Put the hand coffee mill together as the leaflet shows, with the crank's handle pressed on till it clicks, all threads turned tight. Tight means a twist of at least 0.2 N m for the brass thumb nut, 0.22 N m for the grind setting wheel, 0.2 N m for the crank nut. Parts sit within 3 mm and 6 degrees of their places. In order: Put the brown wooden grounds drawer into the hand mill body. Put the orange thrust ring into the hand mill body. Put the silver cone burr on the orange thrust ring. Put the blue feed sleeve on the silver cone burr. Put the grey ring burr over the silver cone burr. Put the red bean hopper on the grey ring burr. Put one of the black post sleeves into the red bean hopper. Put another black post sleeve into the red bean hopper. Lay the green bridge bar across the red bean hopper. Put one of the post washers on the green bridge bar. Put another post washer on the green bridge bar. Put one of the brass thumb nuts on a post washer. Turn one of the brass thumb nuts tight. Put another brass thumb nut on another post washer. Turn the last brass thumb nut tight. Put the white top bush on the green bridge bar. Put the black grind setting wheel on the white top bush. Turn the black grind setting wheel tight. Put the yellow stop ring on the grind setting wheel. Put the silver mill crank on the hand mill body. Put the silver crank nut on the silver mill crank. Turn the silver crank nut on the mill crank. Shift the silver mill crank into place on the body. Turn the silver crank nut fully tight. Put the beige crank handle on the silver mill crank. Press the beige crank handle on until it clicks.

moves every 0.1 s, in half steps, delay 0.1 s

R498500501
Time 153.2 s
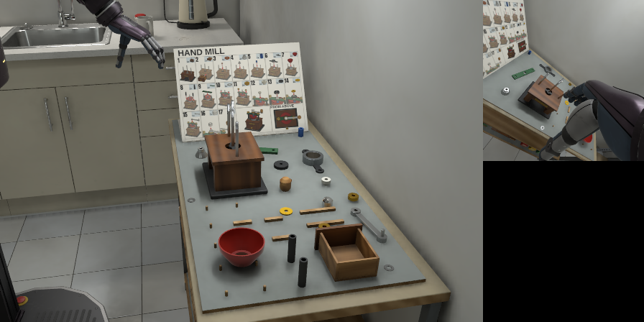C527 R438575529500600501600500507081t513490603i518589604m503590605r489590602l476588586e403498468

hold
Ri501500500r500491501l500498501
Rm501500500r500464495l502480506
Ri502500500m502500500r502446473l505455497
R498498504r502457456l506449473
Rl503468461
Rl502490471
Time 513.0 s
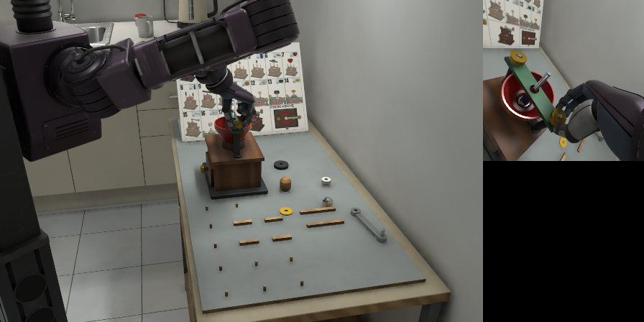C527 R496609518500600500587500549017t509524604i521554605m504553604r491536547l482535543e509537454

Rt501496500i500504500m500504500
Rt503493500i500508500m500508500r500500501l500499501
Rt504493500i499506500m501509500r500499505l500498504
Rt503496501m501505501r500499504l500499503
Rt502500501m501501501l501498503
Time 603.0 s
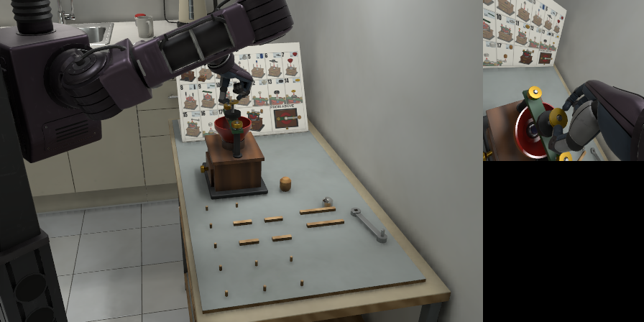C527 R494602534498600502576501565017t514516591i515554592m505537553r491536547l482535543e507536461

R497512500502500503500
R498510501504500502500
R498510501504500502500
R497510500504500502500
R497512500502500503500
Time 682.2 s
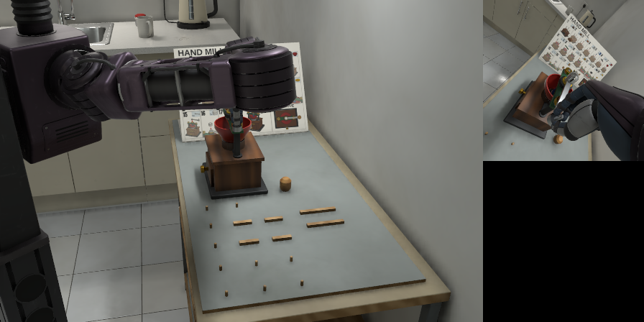C527 R495602506500600500499500600005t513528604i520546605m505545605r492534555l482533550e505549417

Ri499495498l501500498
Rt501507498i498495498m500495498r500500498l501500498
Rr500500498
Rr500500498l500500498
Ri499494498r500500498l500500498
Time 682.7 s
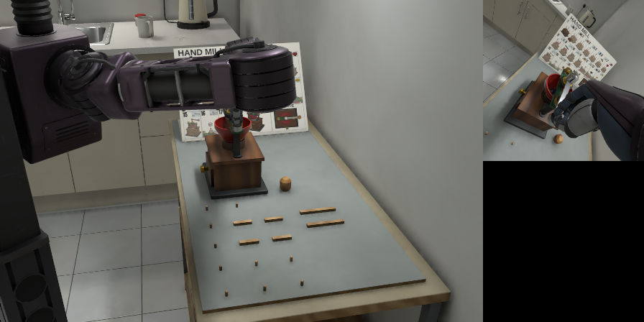C527 R495602506500600500499500600000t513532603i520545605m505543604r492533552l483533547e505549417

Rt500507498r500500498
Rr500500498l500500498
Rr500501498
hold
R504498502
R507498503
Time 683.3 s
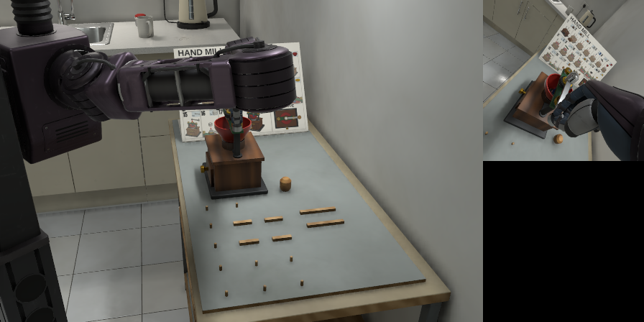C527 R495602506500600500499500600000t513532603i520544605m505543604r492534548l482533544e505549417

R509500503t501508497i498494498m500495498r499501499l500501499
R507500503
R507500503t501506498i499495498m500496498
R507500503t500504499i499495499m499497499r500501499l500501500
R509500503
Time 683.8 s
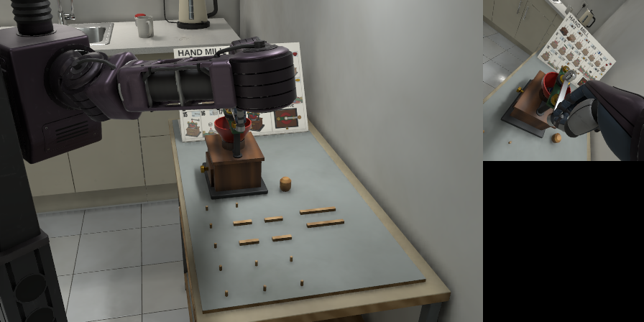C527 R498602506500600500499500600000t513532603i520544605m506543605r491535548l482534543e505549417

Rt500505499
Rt501506498i499495498m500496498
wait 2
R500498500
R501498502
hold
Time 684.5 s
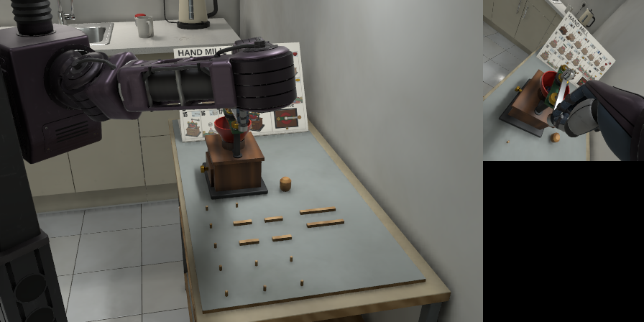C527 R499602506500600500499500600000t513532603i521543605m505543605r492536547l482535543e505549418

hold
R498500501
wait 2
Ri498497499
Rt500500499i500503500m500503500r500499503l501499502
Rt500493501i501510501m500510501r500498507l500499503
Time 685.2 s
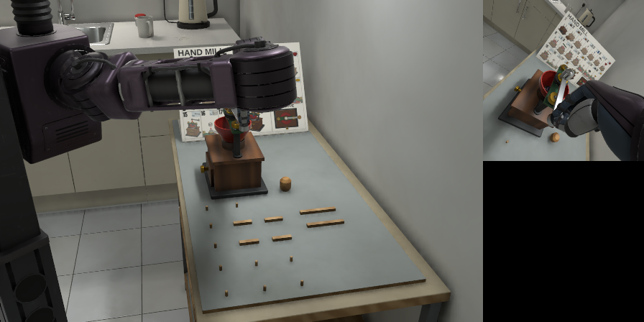C527 R500602507500600500499500600000t513532603i520543606m505543605r492536547l482535543e505549418

Rt500491501i500511500m500513500r500499505l500499504
Rt500491501i500512499m500512500
Rt500495501i499506500m500506500r500500502
Rt500498500m500502500l500500501
Rl500500501
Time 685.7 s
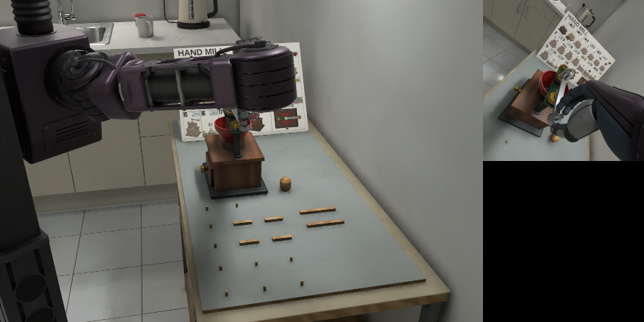C527 R500602506500600500499500600023t513522605i520557606m505557605r492534554l482534548e505549418

Rr500500502l500500501
Rr500500501l500500501
hold
Rl501499502
Rl501499501
R498496501
R498476501
R498452504500498500500t500495500i500505499m500504500
R490446521498480501500t500493500i500507499m500507500
R485456545498458501500
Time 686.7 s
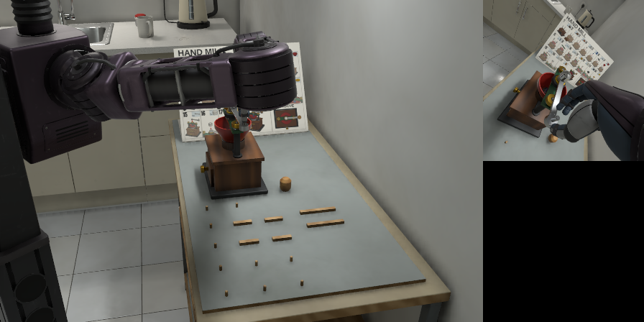C527 R500598507500600500499500600024t513521604i520558606m505558605r492534555l482533550e505548418

R481474567500440500500
R481484574501432502500
R479490575501430502500t500499500
R480490573500430500500
R479492571502432499500e513504606
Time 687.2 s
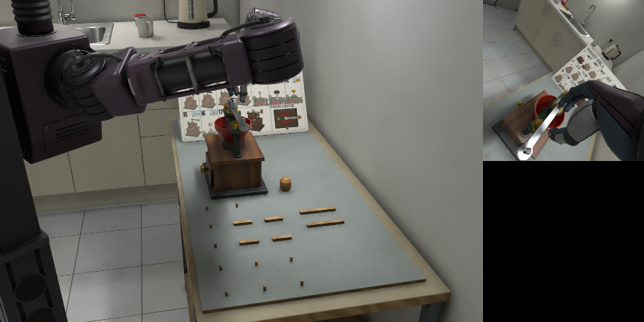C527 R496591520500600499455500589036t513515604i520564605m505564605r492534555l482533550e509543435

R479494568503434500500e505504601
R484512547503454500500
R490530524502476499500
R496528505499492498500
R497514500
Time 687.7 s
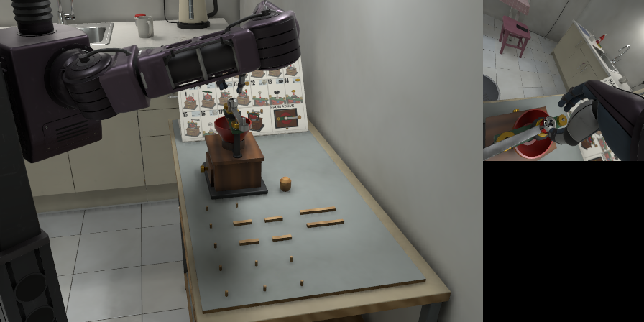C527 R492592534500600500421500562037t513515604i520564605m505564605r492534555l482533550e510545456

hold
hold
hold
R499512498
R499524496
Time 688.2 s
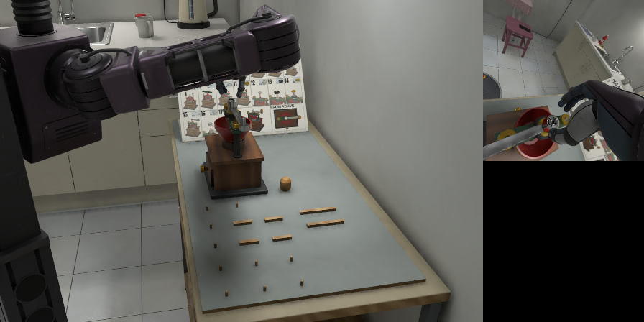C527 R492594534500600499421500561037t513515604i520564605m505564605r492534555l482533550e511546457

R499532496
R498530497
R497520500
hold
R497500500
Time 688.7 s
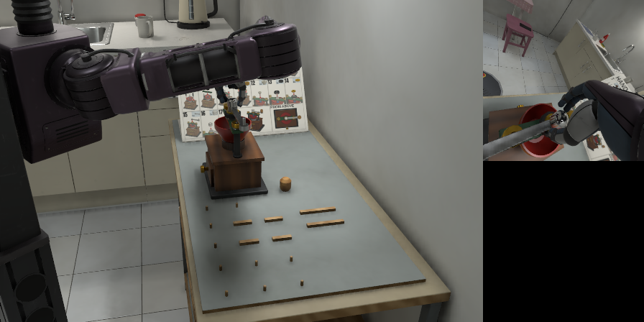C527 R492601533500600500421500561037t513515604i520564605m505564605r492534555l482533550e511549456

Rt500505500i500496500m500495500
hold
Ri500496500m500495500
Rt500504500i500496500m500495500
Ri500496500m500495500
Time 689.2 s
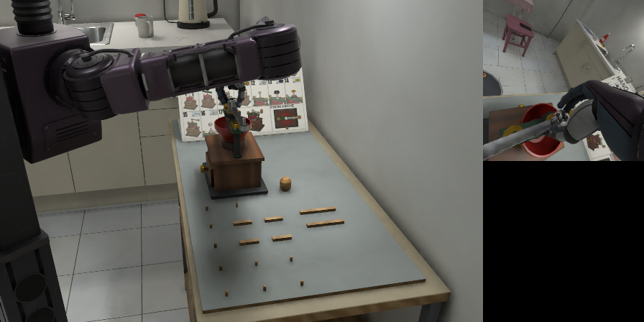C527 R492601533500600500421500561027t513519604i520560605m505559605r492534555l482533550e511549456

Rt500504500i500496500m500495500
Rt500499500i500496500m500500499
Ri500496500m500501499
Ri500496501
Rt500501500i500500501
Rt500506499i500499499m500497499
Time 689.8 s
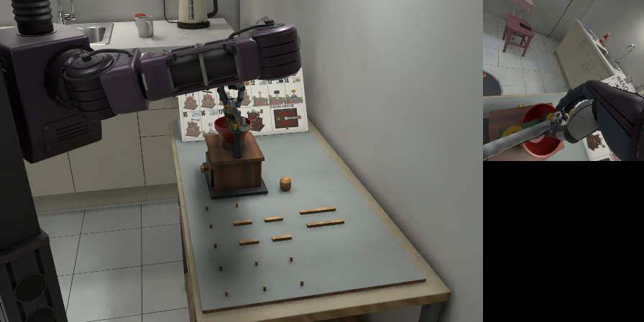C527 R492601533500600500421500561024t513519604i520554606m505558605r492534555l482533550e511549456

Rt501509498i499498498m500496499r500500497l500500498
hold
Rt500508498i499496499m500496499l501500498
Rt500509498m500495499r500500498l501501498
Rt500510498i500495499r500500498
Rm500494498r500500498l500500498
Rt500511497i499494498m500493498r500500498l500500498
Rt500512497r500500498
R500500503r500500498l500500498
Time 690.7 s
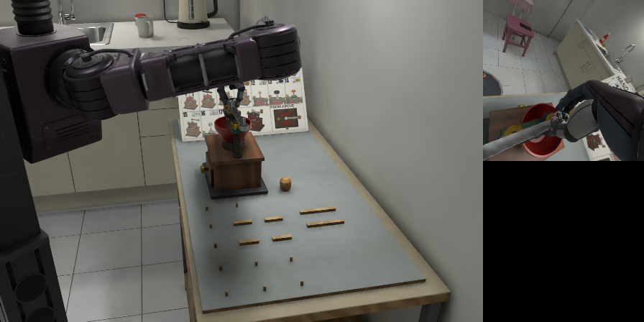C527 R492601533500600500421500561019t513522604i520553605m506556605r492534550l482533545e511549456

R501500504t500513497r500501498l500501498
Rm499493498
Rt499515496i499493498m499492497
Rt499516495r500501499l500501500
hold
R500498503502508499500m500492497
R501500504502546499500r499501499e498478470
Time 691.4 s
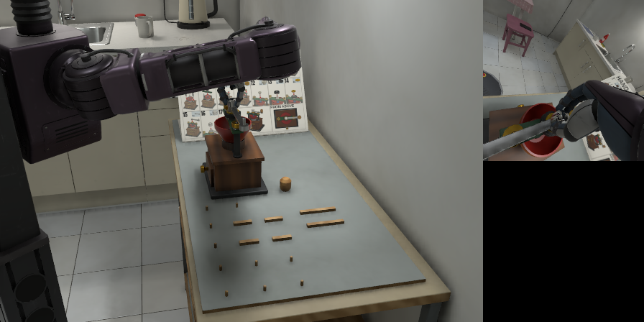C527 R492601533500600499421500561019t514523604i520553605m505556605r492535547l482535543e511550456

R502500503499588498500
R502500503499602498500
R502500503502594499500e480430475
R504500502502586499500e479434490
R503500500500584500500e487464499
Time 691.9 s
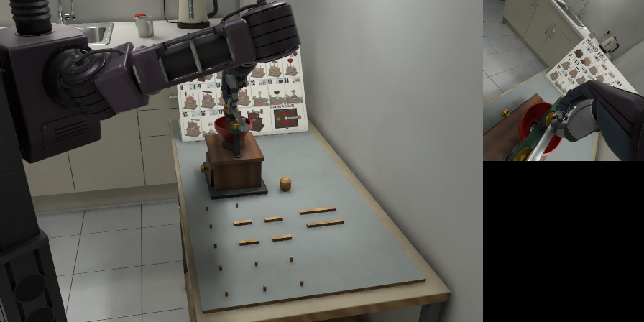C527 R492601533500600499473501596019t513523604i520553605m505556605r491536547l482535543e509540449

R503500500500584500500e500498500
R506500501502586499500e506520513
R504500499502600499500
R504500499500616497500
R504500499500624497500e473456594
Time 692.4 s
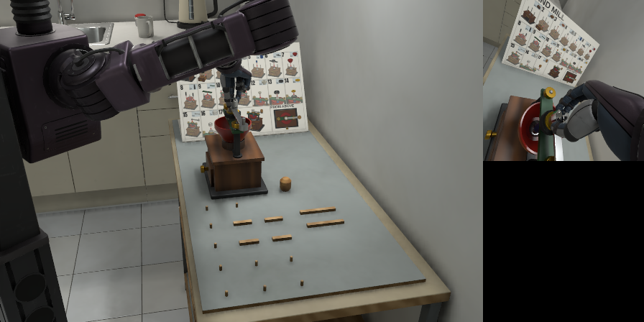C527 R492601534499600500545501589019t513524604i521554605m505557605r491536547l482535543e508537452

R503500498500628497500e443420618
R505498497500626497500e414398625
R504498495498620497500t499512497i499494499m500492498e398406620
R503498493498586497500t499505499i499498499m500497499e422442581
R503498493499542498500t500499500i500501500m500501500
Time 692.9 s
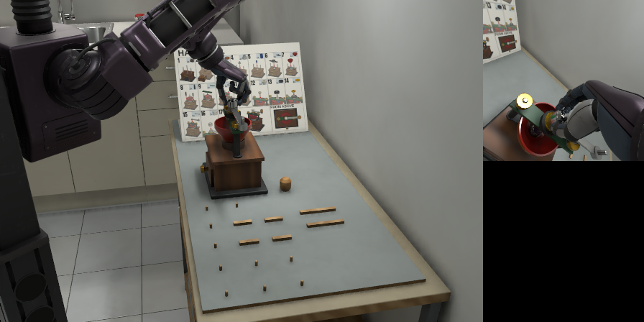C527 R492601534499600500599501512019t513523604i521553605m506556605r491536547l482535543e494521477

R503500493500474500500t500498500i500504500m500503500
R503500493500418500500t500496500i500505500m500505500
R499500496500384500500m500504500e572542397
R494500499500374500500i500503500e591584376
R497500500500374500500i500503500r500500501l500500501e580594374
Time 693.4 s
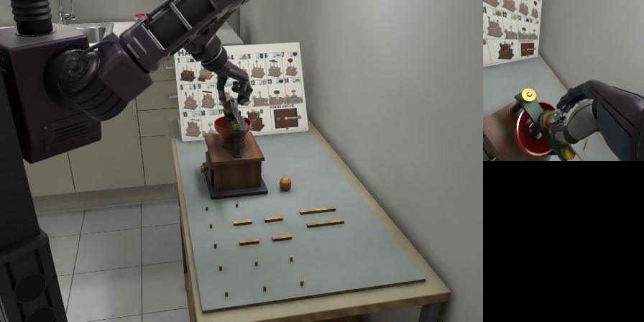C527 R493601533499600500585501552029t514518604i521559605m506561605r491536547l482535543e496520472

R500500500500376500500t499499500r500499503l500498502
R498498501500386500500l501497503
R494498502503400500500i499501500r500498505l501499504
R497498502503412500500r500500504l500500503
R498498504503416500500r500500503l500500502e518552480
